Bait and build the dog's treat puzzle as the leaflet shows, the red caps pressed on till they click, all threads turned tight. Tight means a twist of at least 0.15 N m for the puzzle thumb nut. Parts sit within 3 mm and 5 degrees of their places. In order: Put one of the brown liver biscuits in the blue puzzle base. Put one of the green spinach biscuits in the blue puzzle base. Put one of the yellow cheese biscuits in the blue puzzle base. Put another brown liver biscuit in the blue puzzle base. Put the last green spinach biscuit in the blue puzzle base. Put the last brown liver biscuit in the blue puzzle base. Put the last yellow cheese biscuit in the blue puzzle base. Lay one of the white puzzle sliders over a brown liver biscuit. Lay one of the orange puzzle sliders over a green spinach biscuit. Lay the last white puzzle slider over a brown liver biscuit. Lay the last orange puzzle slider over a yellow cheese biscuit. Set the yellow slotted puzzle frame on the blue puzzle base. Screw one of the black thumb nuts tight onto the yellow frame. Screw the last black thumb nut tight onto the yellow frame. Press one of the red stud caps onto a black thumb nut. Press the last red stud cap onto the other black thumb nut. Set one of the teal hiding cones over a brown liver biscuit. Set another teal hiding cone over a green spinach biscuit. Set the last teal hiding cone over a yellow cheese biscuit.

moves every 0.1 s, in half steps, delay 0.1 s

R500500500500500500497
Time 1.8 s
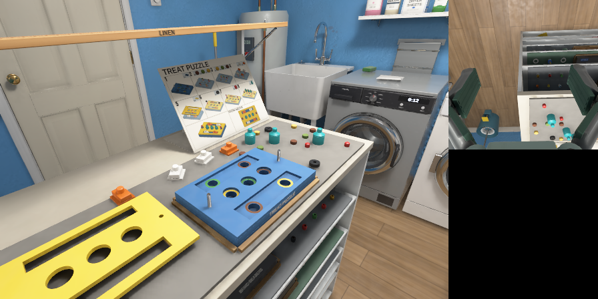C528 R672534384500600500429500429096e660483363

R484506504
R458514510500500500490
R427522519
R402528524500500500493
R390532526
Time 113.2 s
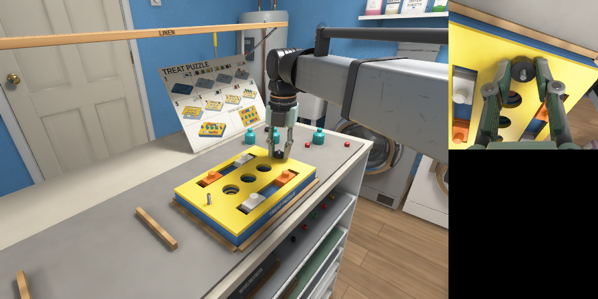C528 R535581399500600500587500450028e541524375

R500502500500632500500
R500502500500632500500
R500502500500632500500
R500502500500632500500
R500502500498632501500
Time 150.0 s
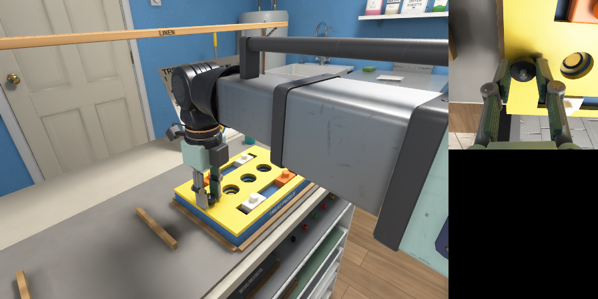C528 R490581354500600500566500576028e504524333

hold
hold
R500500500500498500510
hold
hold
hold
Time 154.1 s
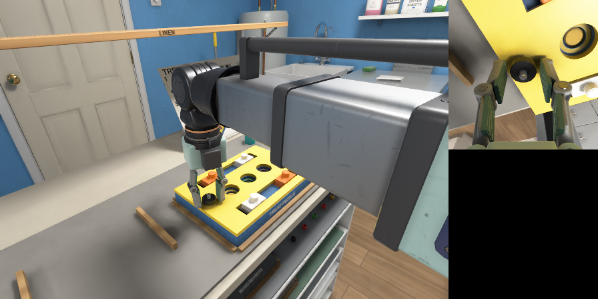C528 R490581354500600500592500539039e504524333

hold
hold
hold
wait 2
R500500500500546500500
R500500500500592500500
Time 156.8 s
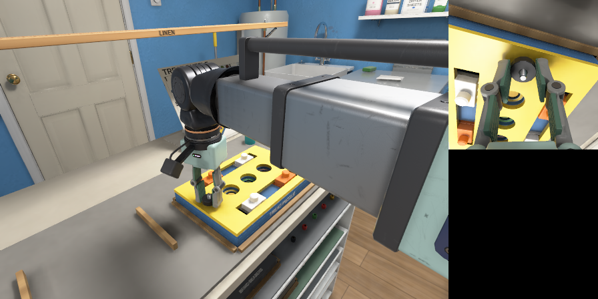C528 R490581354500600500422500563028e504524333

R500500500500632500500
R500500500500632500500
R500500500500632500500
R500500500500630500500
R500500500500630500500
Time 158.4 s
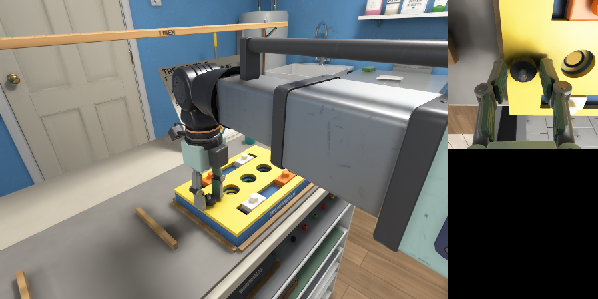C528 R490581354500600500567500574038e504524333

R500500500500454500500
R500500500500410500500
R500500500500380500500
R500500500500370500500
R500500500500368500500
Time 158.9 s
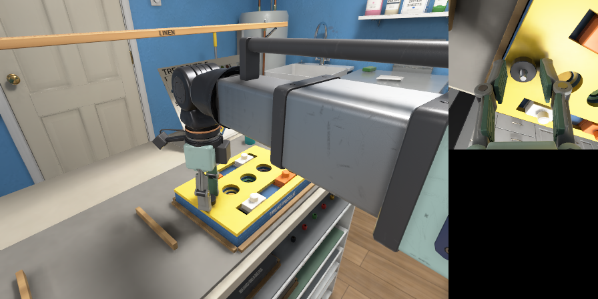C528 R490581354500600500518500598038e504524333

R500500500500368500500
R500500500500370500500
R500500500500370500500
R500500500500368500500
R500500500500368500500
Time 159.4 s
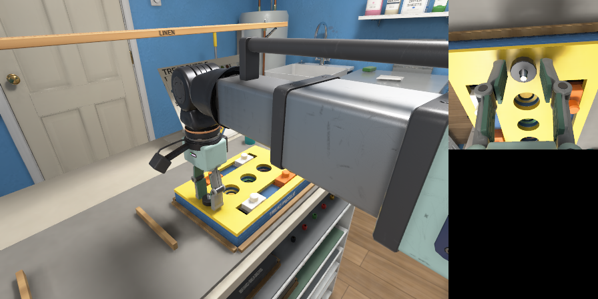C528 R490581354500600500424500565038e504524333

R500500500500368500500
R500500500500368500500
R500500500500368500500
R500500500500368500500
R500500500500370500500
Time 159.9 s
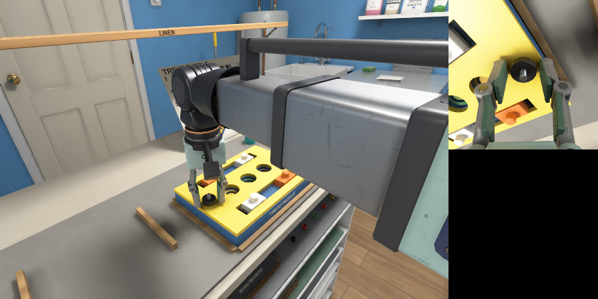C528 R490581354500600500410500457038e504524333

R500500500500370500500
R500500500500368500500
R500500500500368500500
R500500500500368500500
R500500500500368500500
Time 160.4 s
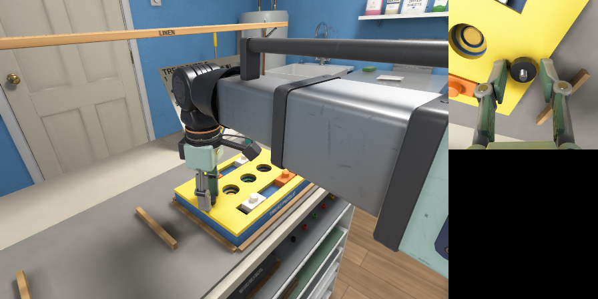C528 R490581354500600500482500402038e504524333

R500500500500368500500
R500500500500368500500
R500500500500370500500
R500500500500370500500
R500500500500368500500
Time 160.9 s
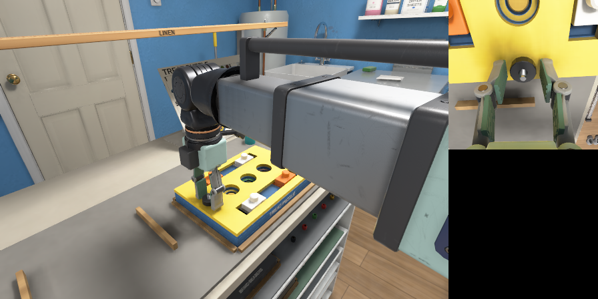C528 R490581354500600500582500443038e504524333

R500500500500368500500
R500500500500368500500
R500500500501376502500
R500500500501414502500
hold
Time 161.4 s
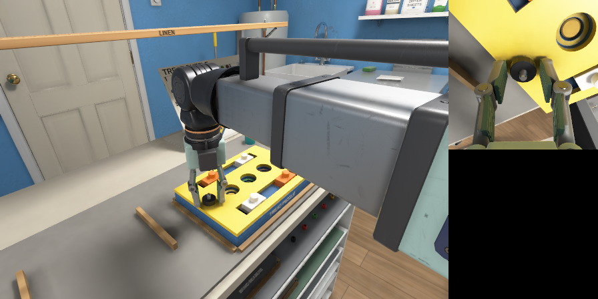C528 R490581354500600500596500529038e504524333

hold
R500500500500498500484
hold
hold
hold
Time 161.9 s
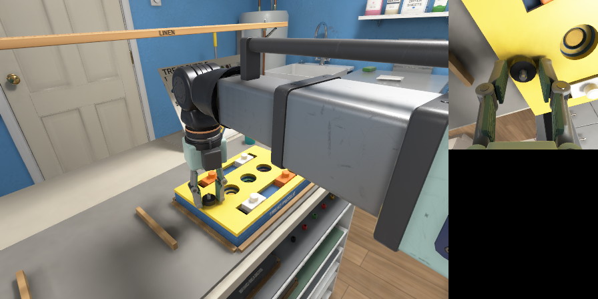C528 R490581354500600500592500539030e504524333

hold
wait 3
R500500500500548500500
R500500500500594500500
R500500500500624500500
R500500500500630500500
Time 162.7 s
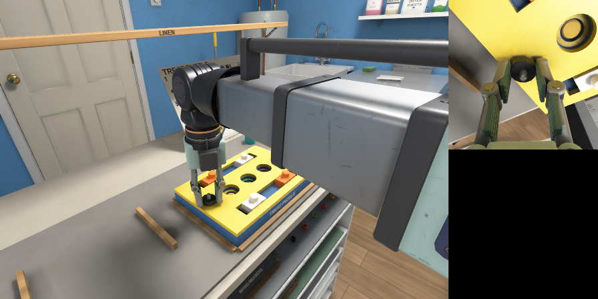C528 R490581354500600500599500514029e504524333

R500500500500630500500
R500500500500632500500
R500500500500632500500
R500500500500632500500
R500500500500632500500
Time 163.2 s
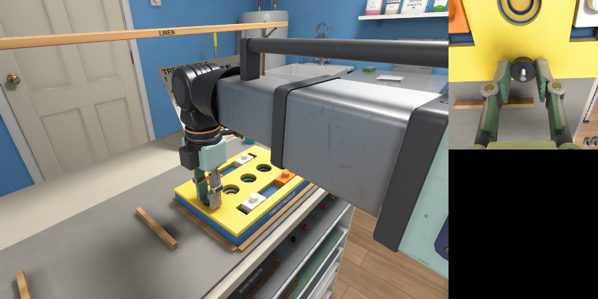C528 R490581354500600500562500422029e504524333

R500500500500632500500
R500500500500632500500
R500500500500630500500
R500500500500630500500
R500500500500632500500
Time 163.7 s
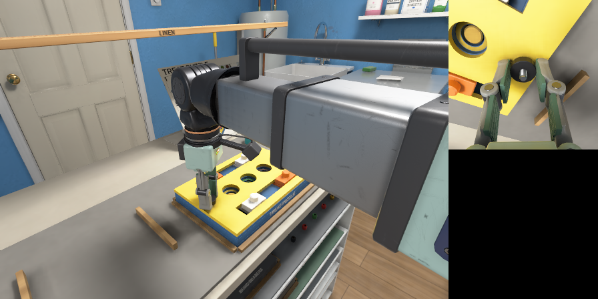C528 R490581354500600500464500407029e504524333

R500500500500632500500
R500500500500632500500
R500500500500632500500
R500500500500632500500
R500500500500632500500
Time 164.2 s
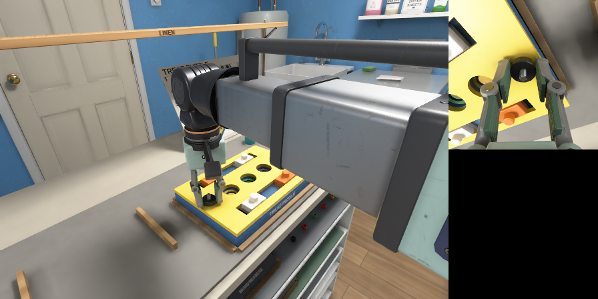C528 R490582354500600500401500484029e504525333

R500500500500632500500
R500500500500632500500
R500500500500632500500
R500500500500632500500
R500500500500632500500
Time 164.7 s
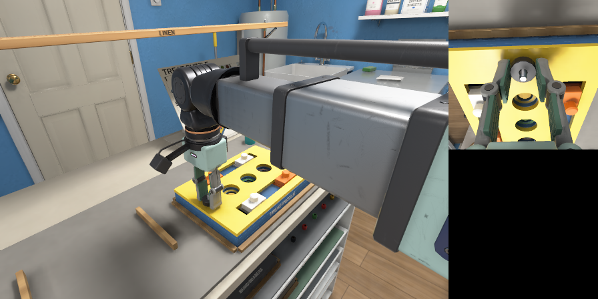C528 R490582354500600500437500578029e504525333

R500500500500632500500
R500500500500632500500
R500500500500630500500
R500500500500624500500
R500500500500586500500
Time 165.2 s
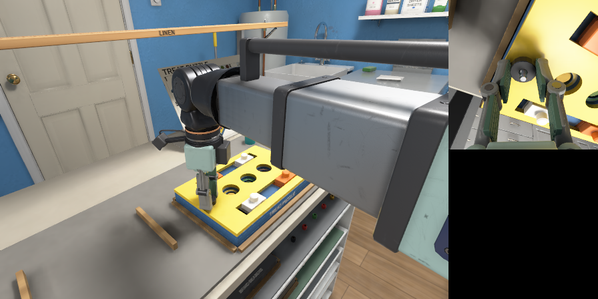C528 R490582354500600500544500590029e504525333

hold
hold
hold
hold
R500500500500500500510
hold
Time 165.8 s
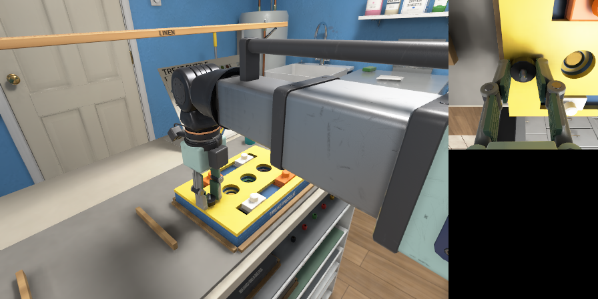C528 R490582354500600500567500574028e504525333

hold
hold
hold
hold
R500500500498478501500
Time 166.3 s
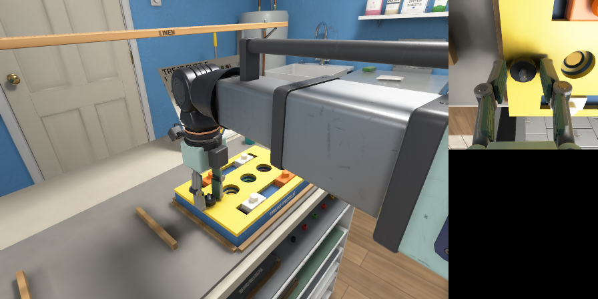C528 R490582354500600500567500574039e504525333

R500500500500438500500
R500500500500402500500
R500500500500386500500
R500500500500382500500
R500500500500380500500
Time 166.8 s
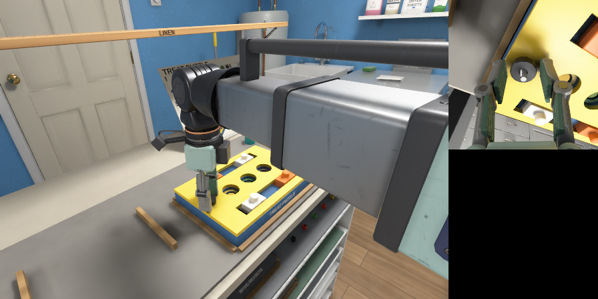C528 R490582354500600500504500600039e504525333

R500500500500380500500
R500500500500380500500
R500500500500382500500
R500500500500382500500
R500500500500380500500
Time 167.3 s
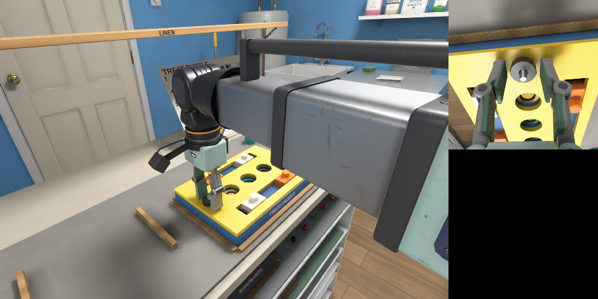C528 R490582354500600500427500569039e504525333

R500500500500380500500
R500500500500380500500
R500500500500382500500
R500500500500382500500
R500500500500380500500
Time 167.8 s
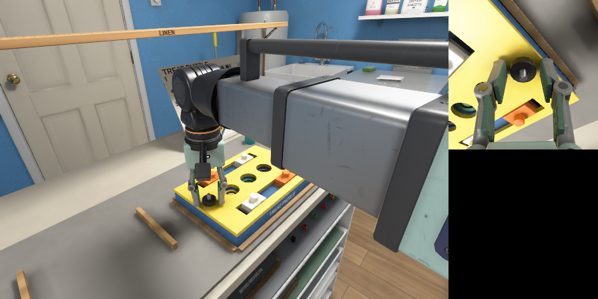C528 R490582354500600500402500481039e504525333

R500500500500380500500
R500500500500380500500
R500500500500380500500
R500500500500380500500
R500500500502404499500
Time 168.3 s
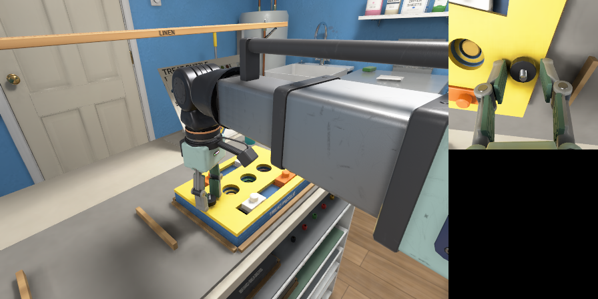C528 R490582354500600500458500409039e504525333

R500500500502444499500
hold
hold
R500500500500500500483
hold
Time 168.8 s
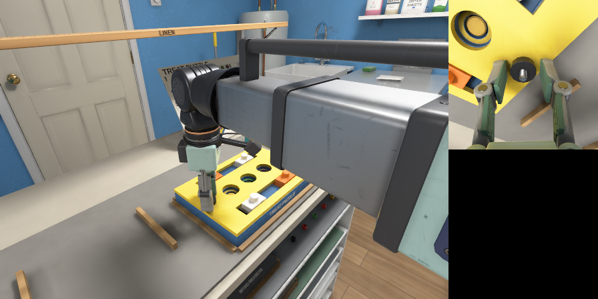C528 R490582354500600500491500400039e504525333

hold
hold
hold
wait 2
R500500500500500500504
hold
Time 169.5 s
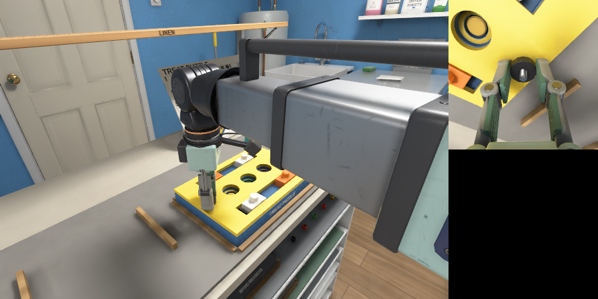C528 R490582354500600500491500400029e504525333

hold
hold
hold
R500500500500542500500
R500500500498584501500
R500500500500612500500
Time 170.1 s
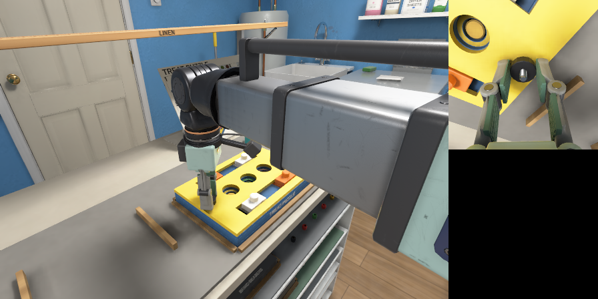C528 R490582354500600500477500403029e504525333

R500500500500618500500
R500500500500618500500
R500500500500618500500
R500500500500620500500
R500500500500620500500
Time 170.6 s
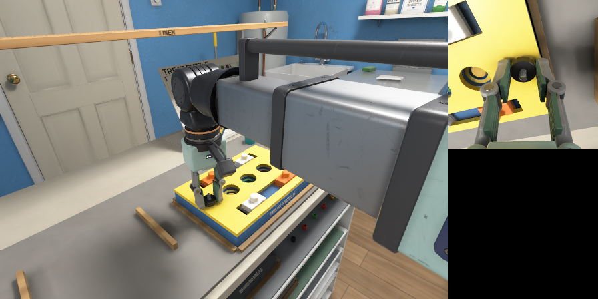C528 R490582354500600500408500460029e504525333

R500500500500620500500
R500500500500618500500
R500500500500618500500
R500500500500612500500
R500500500500578500500
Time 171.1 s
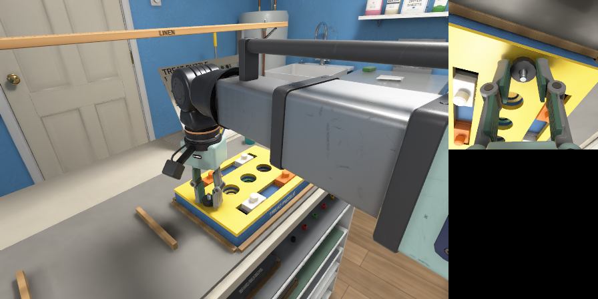C528 R490582354500600500418500558029e504525333

hold
R500500500500512500500
hold
hold
R500500500500540500500
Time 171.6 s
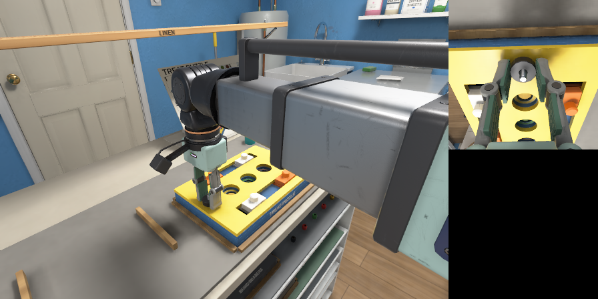C528 R490582354500600500429500570028e504525333

R500502500500572500500
R500502500500566500500
R500500500500536500500
hold
hold
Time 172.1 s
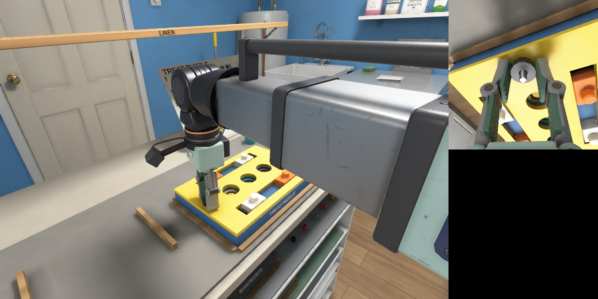C528 R489582354500600500456500590029e504525333

hold
R502500499500502500510
hold
hold
hold
hold
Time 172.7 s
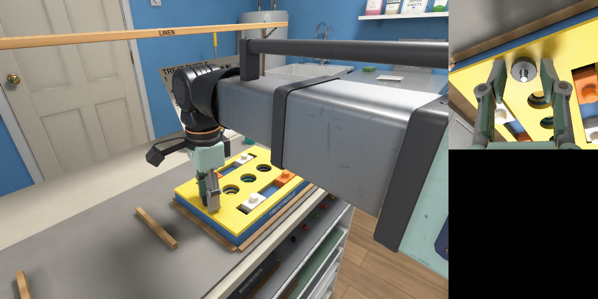C528 R490582354500600500457500590039e504525333

hold
R505490506500498500500
R514468515500496500500
R534458537500488500500
R560464562500480500500
R578478582500474500497
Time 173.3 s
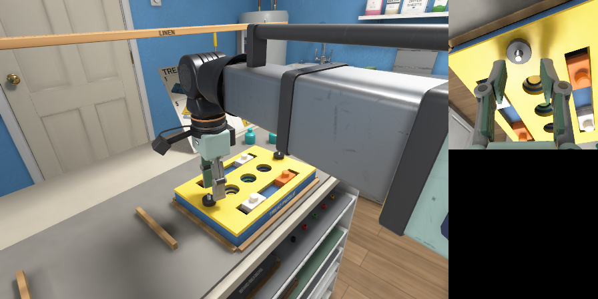C528 R494576358500600500453500588039e506521336

R587488591500474500500
R591492593502472499500
R591494593502472499500
R591494593502472499500
R591496593502472499500
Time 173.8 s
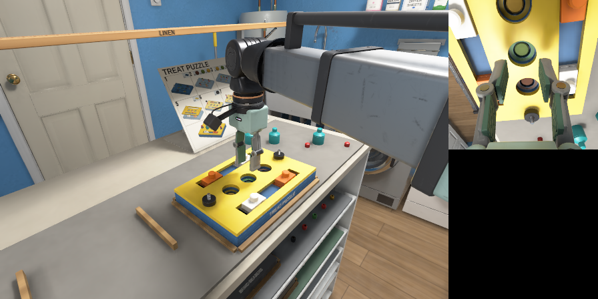C528 R514574379500600500435500576036e522518354

R591496593502472499500
R591496593500472500500
R588496592500472500500
R588496592500472500500
R591496593501472497500
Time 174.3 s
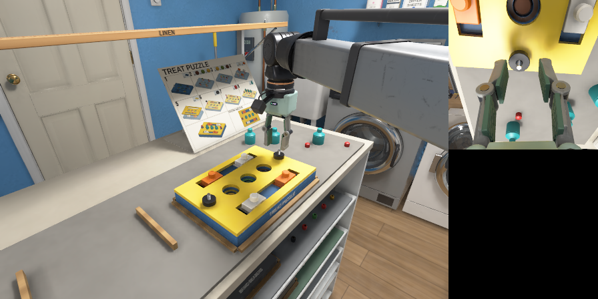C528 R534573400499600500420500560036e539517374

R591496593501472497500
R591500593502472499500
R590504592500472500500
R586518587500474500500
R577536578500474500500
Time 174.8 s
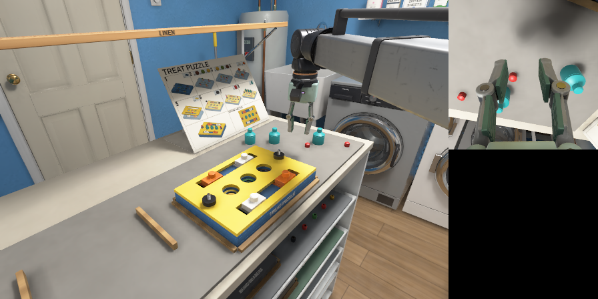C528 R555573422500600500408500540036e557517395

R559552560502478499500
R536558536502482499500
R515548517502488499500
hold
R503510501
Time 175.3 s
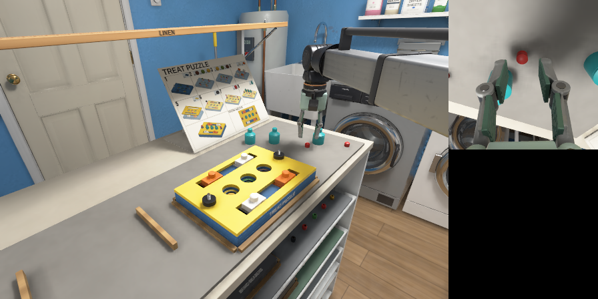C528 R565584432500600500404500526036e567526407

hold
hold
hold
R501516502
R503530505
R503538505
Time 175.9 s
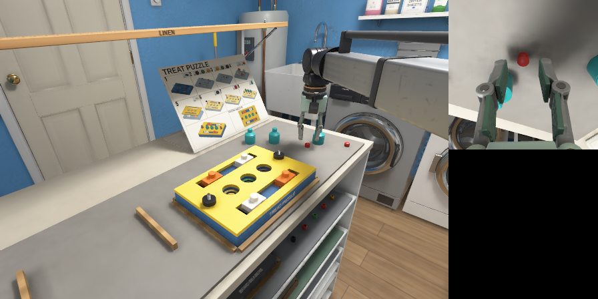C528 R566586432500600500403500526036e567527407

R499532503
R500522500
R500512500
R500506500
hold
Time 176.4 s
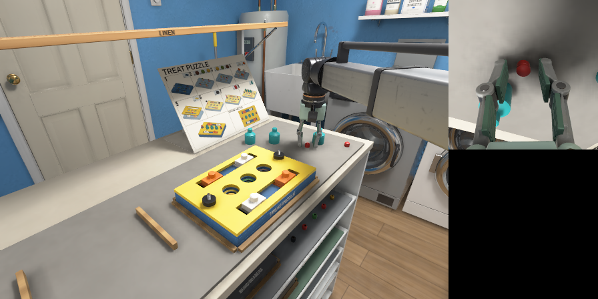C528 R566591433500600500403500526036e568533408

R500500500500500500464
hold
hold
hold
hold
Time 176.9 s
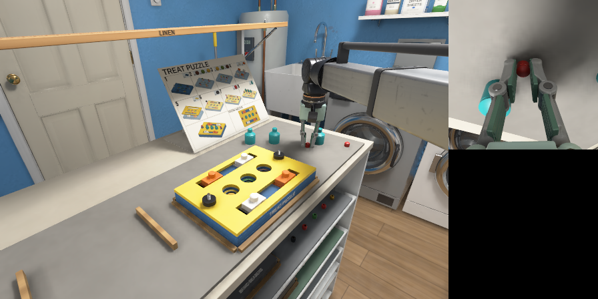C528 R566592433500600500403500526015e568533408

hold
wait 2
R492476493500490500500
R483452484500478500500
R470438466500468500500
R458444452500462500500
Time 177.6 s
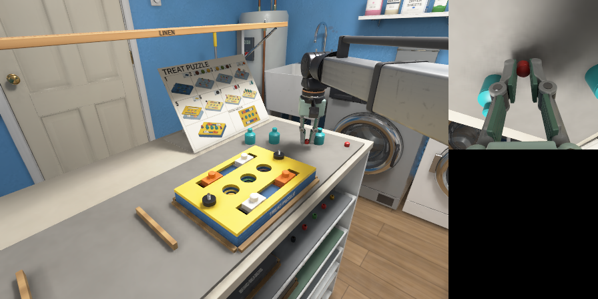C528 R564586431500600500402500518015e567530407

R447452443500458500500
R442460437499458498500
R441466435499458498500
R441468435500458500500
R440470434498456501500
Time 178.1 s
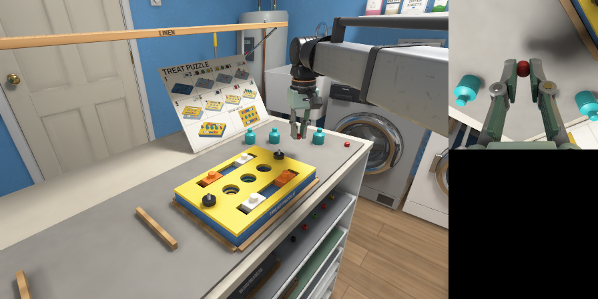C528 R552576418501600500401501485015e556520394

R440474434498458501500
R439480436498458501500
R442486437500460500500
R453500450500466500500
R465512461500474500500
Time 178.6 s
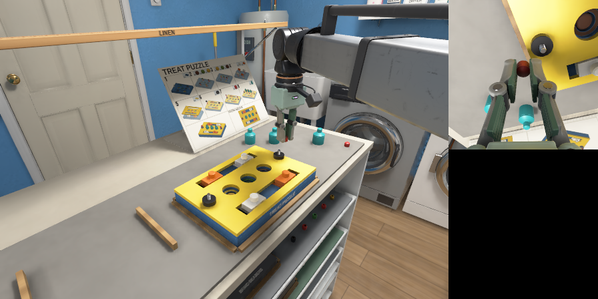C528 R538571403500600500411500454015e545516380

R481514480498484501500
hold
hold
hold
R500506500
R500512500
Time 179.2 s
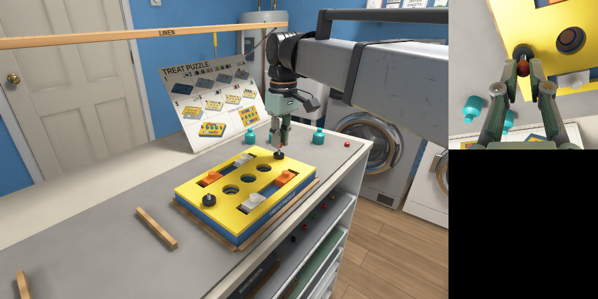C528 R535573399500600500416500445015e541517375

R500518500
R500522500
R500522500
R500520500
R500518500
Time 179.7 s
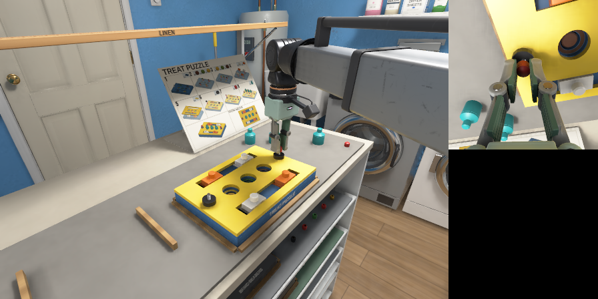C528 R535577399500600500416500445015e541520375

R500516500
R500516500500500500500
hold
R500506500
R500498500
R500496500
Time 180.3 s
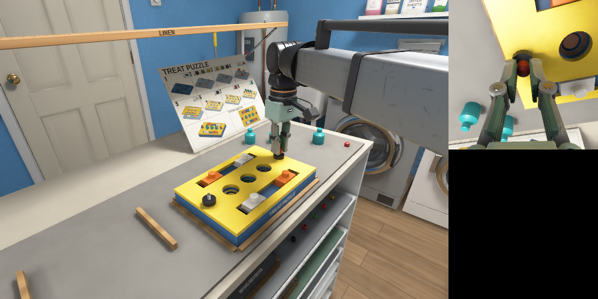C528 R535578399500600500416500445015e541521375

hold
hold
R500494500500500500510
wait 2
R500496500
hold
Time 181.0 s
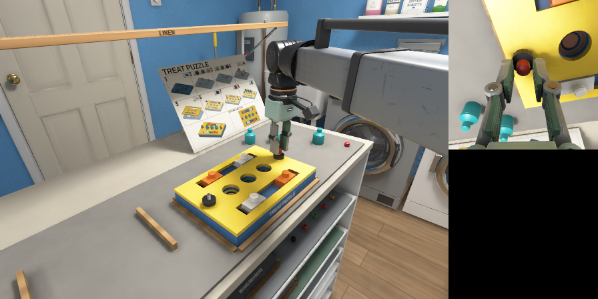C528 R535577399500600500416500445025e541520375

hold
R505488502
R512466505
R536456518500498500503
R568468533
